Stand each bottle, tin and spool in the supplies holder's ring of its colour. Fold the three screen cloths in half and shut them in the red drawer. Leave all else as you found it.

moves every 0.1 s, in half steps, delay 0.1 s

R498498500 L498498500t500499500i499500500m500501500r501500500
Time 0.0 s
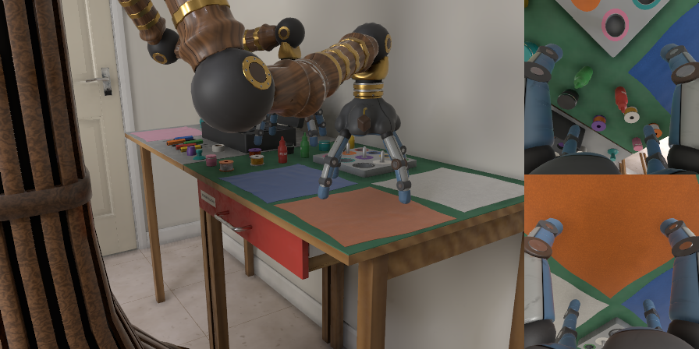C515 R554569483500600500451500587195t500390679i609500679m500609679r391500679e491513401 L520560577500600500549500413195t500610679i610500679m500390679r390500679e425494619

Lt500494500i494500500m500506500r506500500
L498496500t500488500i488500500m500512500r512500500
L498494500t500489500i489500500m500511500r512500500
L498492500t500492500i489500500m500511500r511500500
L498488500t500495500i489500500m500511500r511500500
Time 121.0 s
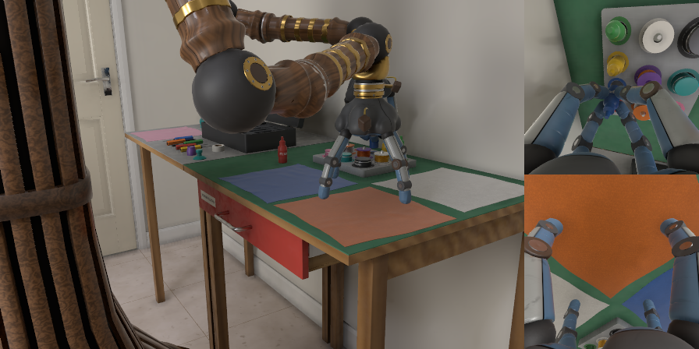C515 R554569483500600500451500587195t500390679i609500679m500609679r391500679e491513401 L579560574518598511474515404021t500520678i520500678m500480678r479500678e470474604

L498500500
L498498502
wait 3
L496498501
hold
L496498501
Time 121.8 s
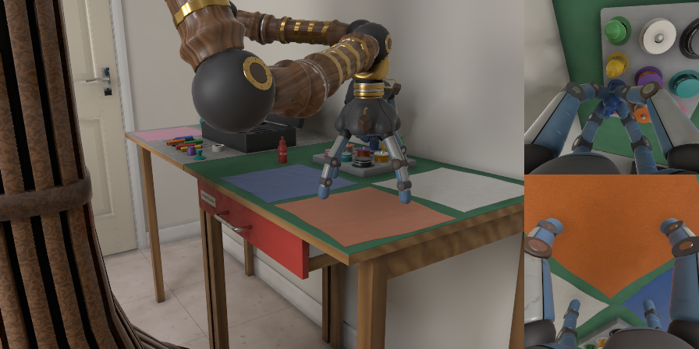C515 R554569483500600500451500587195t500390679i609500679m500609679r391500679e491513401 L579561574518598510474515404021t500521678i520500678m500480678r479500678e470475603

Lt500490494i490500495m500511494
hold
hold
hold
L498498502498500502500
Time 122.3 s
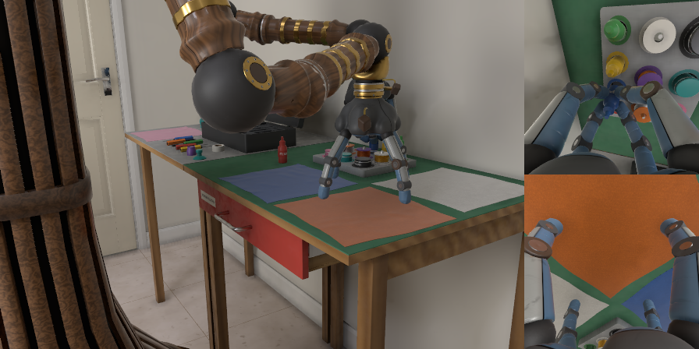C515 R554569483500600500451500587195t500390679i609500679m500609679r391500679e491513401 L579561574518598510474515405021t500520678i520500678m500480678r479500678e470475604

L498500500497500504500
L498500500497500504500
L498502500497500504500
L498502500
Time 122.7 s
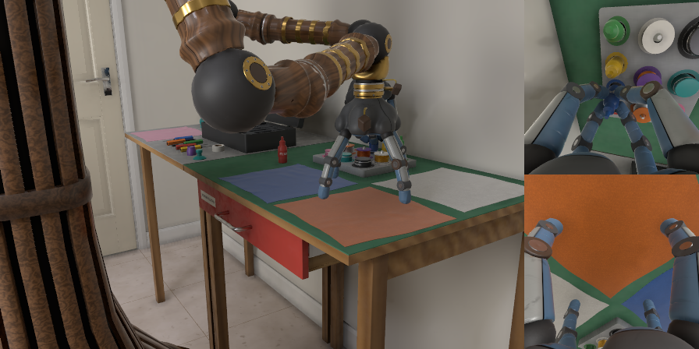C515 R554569483500600500451500587195t500390679i609500679m500609679r391500679e491513401 L579562573516598509474513404021t500520678i520500678m500480678r479500678e471475603

L496504499500500502500
L496504501
L496504501
L496506499
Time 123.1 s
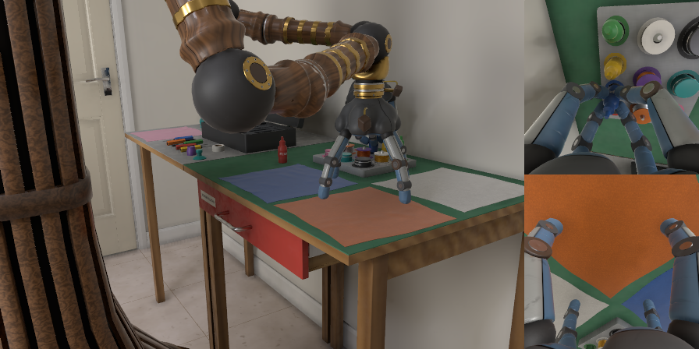C515 R554569483500600500451500587195t500390679i609500679m500609679r391500679e491513401 L579563573514599508474512404021t500520678i520500678m500480678r479500678e471475602

L498506500
L498504500
L496504501
L496504501
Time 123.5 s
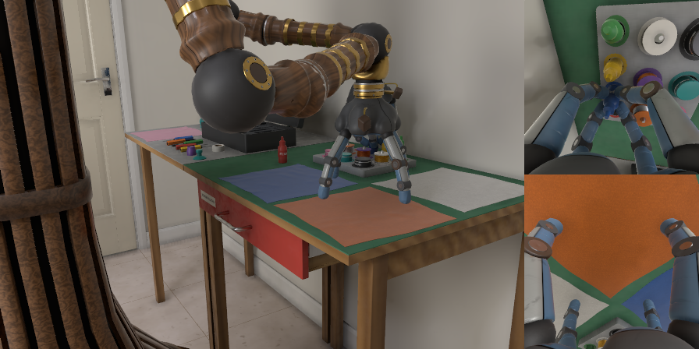C515 R554569483500600500451500587195t500390679i609500679m500609679r391500679e491513401 L579564573514599508474512404021t500520678i520500678m500480678r479500678e471475601

L496504501
L498504500
L498502500
L498500500
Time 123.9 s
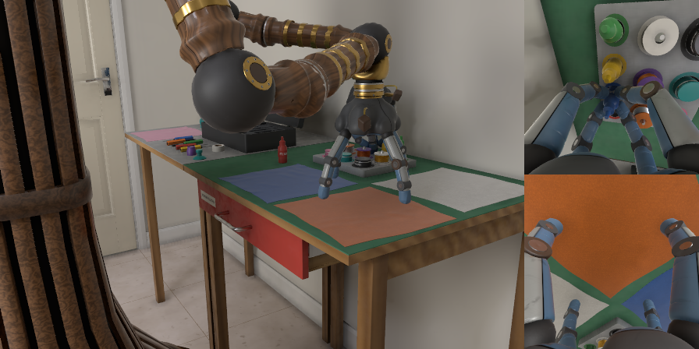C515 R554569483500600500451500587195t500390679i609500679m500609679r391500679e491513401 L579566573514599508474512404021t500520678i520500678m500480678r479500678e471476601

L496500501
hold
hold
hold
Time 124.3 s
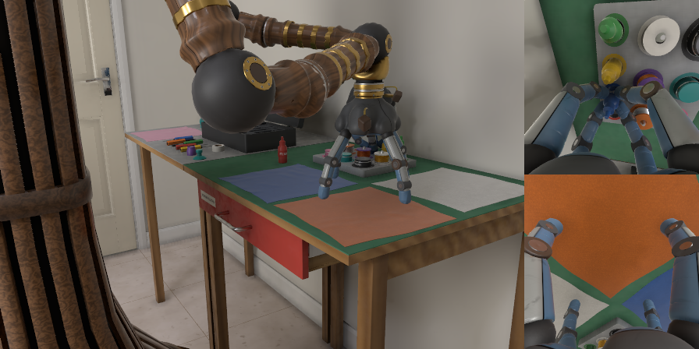C515 R554569483500600500451500587195t500390679i609500679m500609679r391500679e491513401 L579566573514599508474512404021t500520678i520500678m500480678r479500678e471476600

Lt500495498i495500498m500506498r507501497
Lt500499500i499500500m500501500r501500500
Lt500501500i501500500m500499500r499500500
Lt500501499i501500499m500499499r498500499
Lt500502499i502500499m500498499r498500499
Lt500503500i503500500m500497500r497500500
